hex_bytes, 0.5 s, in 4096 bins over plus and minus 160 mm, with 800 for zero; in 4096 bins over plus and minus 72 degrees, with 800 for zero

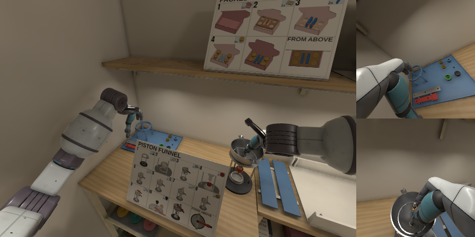R 323 453 474, -25 90 34, 79 -1 61, 0, tips 21 43 153, 24 74 155, 9 54 81. L -254 469 672, -7 100 0, -13 -1 -99, 119, tips 22 30 142, 30 -146 143, 5 -146 144. Base. Camera 696, 0 52 85, 100 0 0

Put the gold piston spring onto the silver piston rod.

7D6804851800800800FEB800800800800800800800800800800800800800800800000800800800800800800800800800800800800
